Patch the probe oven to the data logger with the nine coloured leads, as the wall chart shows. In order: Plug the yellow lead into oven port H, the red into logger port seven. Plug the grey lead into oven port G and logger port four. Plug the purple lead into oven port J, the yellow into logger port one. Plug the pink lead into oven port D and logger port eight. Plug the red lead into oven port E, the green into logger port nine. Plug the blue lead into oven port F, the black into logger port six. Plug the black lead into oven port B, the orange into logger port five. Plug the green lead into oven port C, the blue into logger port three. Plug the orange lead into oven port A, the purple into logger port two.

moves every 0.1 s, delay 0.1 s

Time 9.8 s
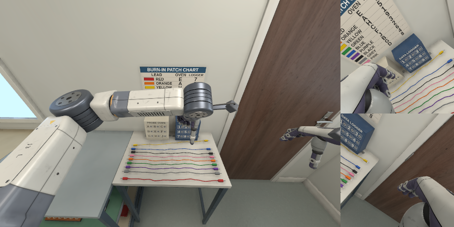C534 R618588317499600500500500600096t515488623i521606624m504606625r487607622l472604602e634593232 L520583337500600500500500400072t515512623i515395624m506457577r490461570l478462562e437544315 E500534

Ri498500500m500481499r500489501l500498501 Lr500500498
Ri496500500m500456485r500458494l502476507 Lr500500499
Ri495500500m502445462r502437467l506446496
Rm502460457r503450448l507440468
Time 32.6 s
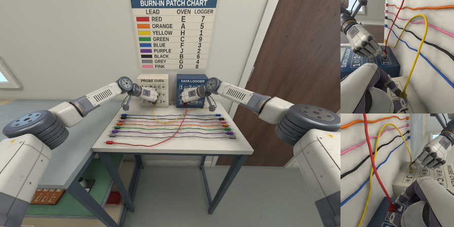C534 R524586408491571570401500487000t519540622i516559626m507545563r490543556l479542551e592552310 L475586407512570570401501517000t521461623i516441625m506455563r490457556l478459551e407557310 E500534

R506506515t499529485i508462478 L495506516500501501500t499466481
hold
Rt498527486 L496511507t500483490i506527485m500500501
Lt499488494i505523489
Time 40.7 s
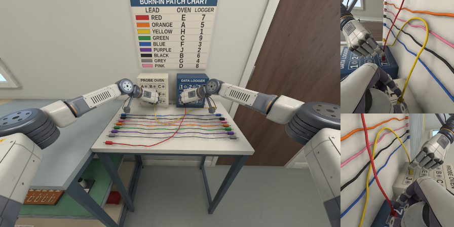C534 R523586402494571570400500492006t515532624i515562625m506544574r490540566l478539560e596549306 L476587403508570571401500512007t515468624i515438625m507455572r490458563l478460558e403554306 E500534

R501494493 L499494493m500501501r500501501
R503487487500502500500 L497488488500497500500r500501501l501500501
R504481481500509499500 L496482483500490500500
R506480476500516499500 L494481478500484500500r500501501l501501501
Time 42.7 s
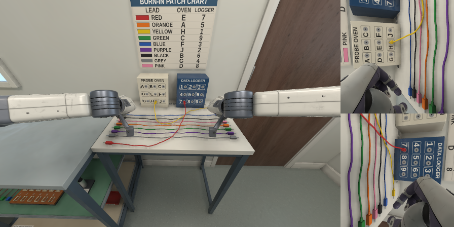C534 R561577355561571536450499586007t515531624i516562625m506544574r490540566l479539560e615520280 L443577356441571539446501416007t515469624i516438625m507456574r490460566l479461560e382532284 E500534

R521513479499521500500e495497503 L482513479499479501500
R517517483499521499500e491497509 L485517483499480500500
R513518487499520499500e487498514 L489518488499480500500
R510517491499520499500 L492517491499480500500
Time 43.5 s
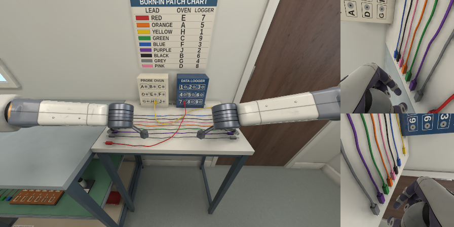C534 R572587342570571499502500600007t515531624i516562625m506544574r490540566l479539560e609520287 L433587345429571503497500400007t515469624i516438625m507456574r490460566l479461560e389533292 E500534

hold
hold
R501508501499500500500 L499508502
R502516502 L497516503499501500500
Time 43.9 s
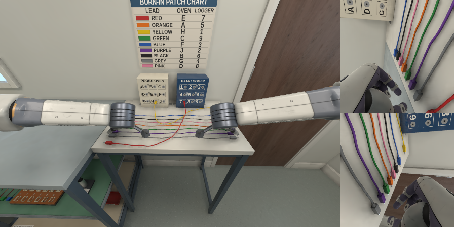C534 R572587343571571498503500600007t515531624i516562625m506544574r490540566l479539560e608520288 L433587345429571502498501400007t515469624i516438625m507456574r490460566l479461560e390533293 E500534

R502521502499499500500 L497521503e502506503
R500520502 L499520502
R500517500e496505506 L501516500
R500512500 L501512499
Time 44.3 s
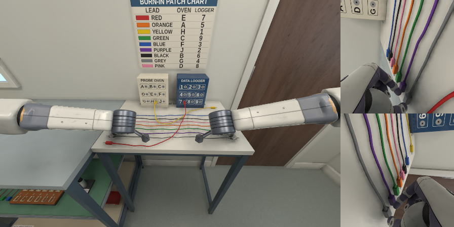C534 R572595343571571498503501600007t515531624i516562625m506544574r490540566l479539560e607524290 L433595346429571502497500400007t515469624i516438625m507456574r490460566l479461560e391535294 E500534

R500508499i500502501 L500507500
hold
hold
Li500499500
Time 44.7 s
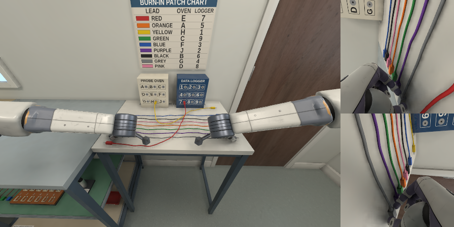C534 R572597343571571498503500600007t515531624i515562625m507544574r490540566l479539560e607524292 L433597346429571502497500400007t515469624i516439625m507456574r490460566l479461560e391537295 E500534

hold
Li500498500
Li500498501
Ri500502500
Rt500505500i500496500 Lt499496500i500503500
Lt500496500i501505500
Ri500496500 Lt500496500i501505500
Rt500501500i500499500 Lt500501500i500505500
Rt501507498i501493498m500500499r500500499l500500499 Lt501495498i501505498
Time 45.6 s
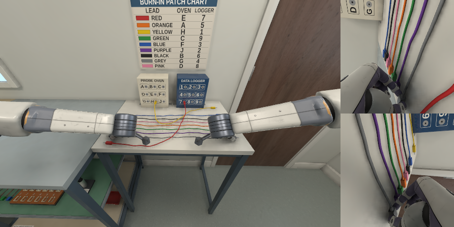C534 R572597343571571498503500600002t515534625i516559626m506544574r490540566l479539560e607524292 L433597346429571502497500400003t515466624i516441626m507456574r490460566l479461560e391537295 E500534

Rt501513495i502487495m500500497r500500497l501500497 Lt501488496i502510495m500500497r500500497l500500498
Rt502517494i503483493 Lt501490497i501507497l501500497
Rt502515495m500500497r500500497l501501497 L500500500t501493498i501506498m500500497r500500497
R500497500t502515495m500500497r500500497l501500497 L500496500m500500497r500500497l501500497
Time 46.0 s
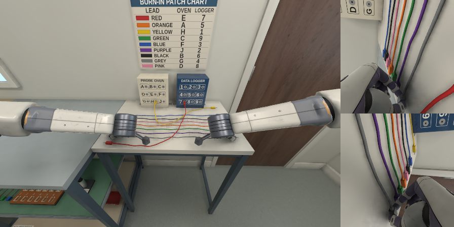C534 R572597343571571498503500600000t515536624i516558625m507544572r490540564l479539557e607524292 L433597345429571502497500400001t515465624i516443625m507456572r490460564l479461558e391537295 E500534

R500489500m500500497l500500498 L500489500m500500497
R500479500500496500500t502513496i503486495m500500497r500500497l500500498 L500481500500504500500m500500497r500500497l500500498
R500471499500489500500t501508498i501492498m500500497l500500498 L501475499500511500500m500500497r500499497l500500498
R497467501500483500500t501506498i501493498m500500497r500501497l500501498 L501472500500517500500
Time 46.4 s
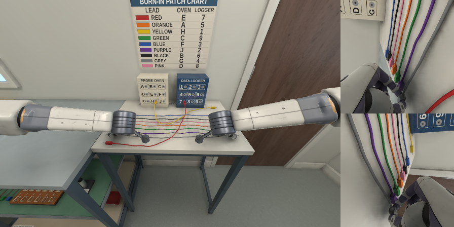C535 R572593343571571499501501600000t515536624i516558625m507544568r490540560l479540554e608523289 L433594345429571503496499400001t515465624i516442625m507456568r490460561l479461555e390535293 E500534

R493466506500481500500m500500497l500501498e520500478 L502470503500519500500m500500497r500499498l500499498
R487472513500481500500m500500497e514503486 L505473509500519500500i501507498r500499498
R482480519500481500500t501508498i501492497r500501499l500501499 L510481517500519500500m500499498l500499499
R478486524500480500500 L513488524500519500500t500491498i501509497m500499498r500499499l500499499e494497493
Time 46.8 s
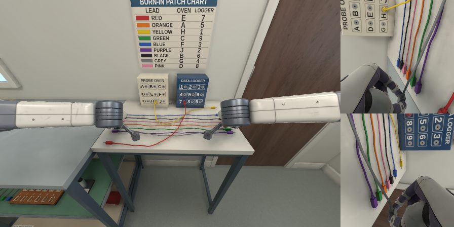C534 R569580346569571516477501597001t515535624i516558625m507544565r490541558l478541552e615522282 L434582348432571520471499404001t515465624i516442625m507456565r490459558l479460553e383532286 E500534

R476490526500481500500t501510497i501491497m500501499r499501499 L514494526501519500500t501489497i502511496e497500497
R475492526501480500500t502512496i502489496r499501499 L515496527501520500500t501487496i502512495r499499499l500499499e497502498
R475493526501480500500t502514496i502488496 L515498527500520499500t502486496i502514495r499499499
R476493526500480501500t502515495i502486495r500501499 L515498528500520499500t502484494i502515494
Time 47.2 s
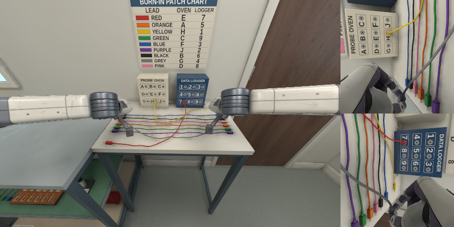C534 R560575357562571534451501587001t515535624i516558625m507545563r490542557l478541551e614521282 L440579358439570537447499415001t515465624i517443625m507455563r490458557l478459551e382532284 E500534

R476493526500481501500t502516494i502484494 L515498528500519499500
R476492526500480501500 L514499528500519500500
R476493526500480501500i503484494 L514499528501520500500t502485495
R476493527500480501500 L515499528501520499500
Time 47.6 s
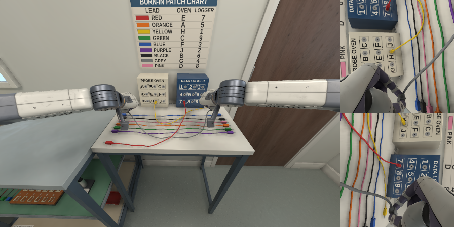C534 R550572368551571549430501571000t515536624i516558625m507545563r490543556l478541551e612522285 L446577369451571551427499432000t515464624i516443625m507455563r490457556l478459551e382534285 E500534

R476494526501480500500e490500509 L515501527500520499500e506500507
R475495526501480500500 L516503526500519499500
R474497524500481501500 L517507525500520500500
R472501523500481501500 L517511524500520500500
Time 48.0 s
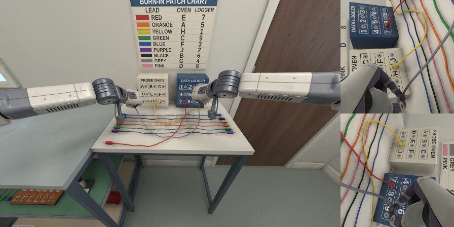C534 R539569379536570561413501549000t515536624i516558625m507545563r490543556l478541551e608523289 L453577381467571563411500454000t515464624i516443625m507455563r490457556l478459551e385534288 E500534

R471504522500480501500 L517515523500520500500
R474506522500480500500 L514515523500519500500
R478507523500480500500 L511514523500519500500
R485506523501480500500 L507510522501519500500
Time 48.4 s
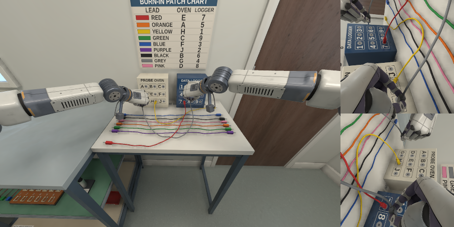C534 R528571388518571568403501525000t515536624i516558625m507545563r490543556l478541551e602526296 L460583390485571569402499479000t515464624i516443625m507455563r490457556l478459551e389538294 E500534

R492506523501481500500 L503508520501520499500
R497505519501484501500 L502505516501516499500
R498504515 L501504512500509500500
R499502509500497500500 L501502508t502488496i502513495
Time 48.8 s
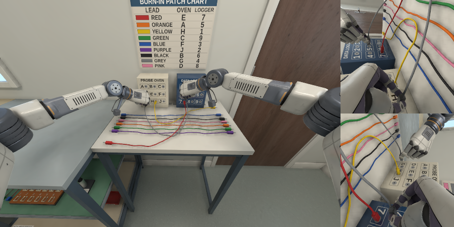C534 R522573397500571570400500499000t515536624i516558625m507545563r490543556l478541551e599539303 L463586399503571571400500504000t515464624i516443625m507455563r490457556l478459551e393550300 E500534

Rt503513496i502486495 Lt501493498i501508498
R500499501t503507498i501491497l500501499 Lt501495498i501506498
Rt502506499i500493498
hold
